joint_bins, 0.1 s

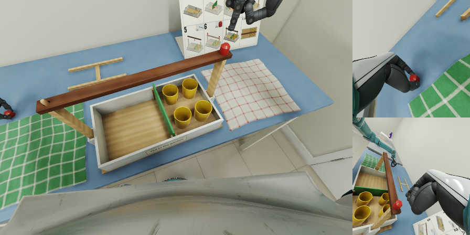R joints 91 60 -58 108 119 -64 -21, 461 -159 319, 2 34 -94, 32 89 33, 0, tips 21 44 81, 18 48 125, 6 43 74. L joints 14 64 3 71 65 -53 -3, 473 638 18, -1 0 -100, -96 -27 1, 10, tips 15 -28 124, 15 -62 126, 7 -44 67. Torso joints 277. Base. Camera 144 -5 493, 47 -4 -88, -8 -100 0

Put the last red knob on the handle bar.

129 124 127 130 125 130 132 0 128 128 128 128 128 128 128 128 128 128 130 129 130 129 126 129 0 128 128 128 128 128 128 128 128 126 128 128 128 128
